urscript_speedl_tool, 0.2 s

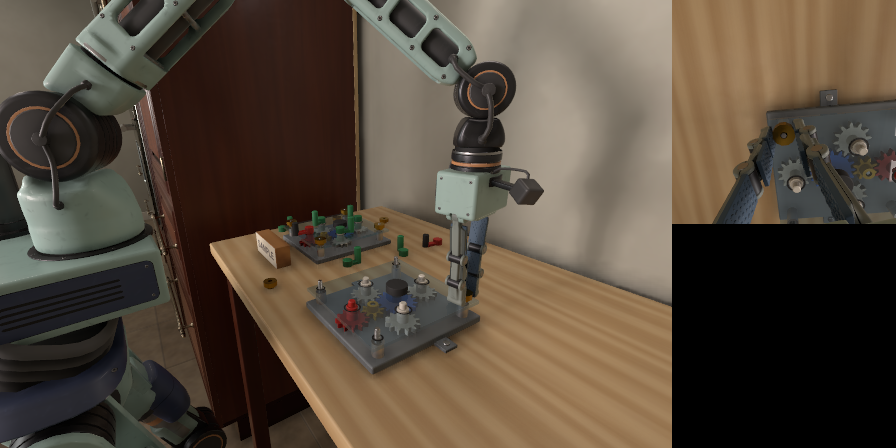R 186 269 470, 0 100 0, -76 0 -65, 25. Base. Camera 332, -1 32 95, 100 4 0

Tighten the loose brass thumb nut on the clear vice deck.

speedl(in_tool([-0.001, -0.002, 0.001, 0.01, -0.01, 2.19]), a=5)
rq_move(226)
set_base([0.000, 0.000, 0.00])
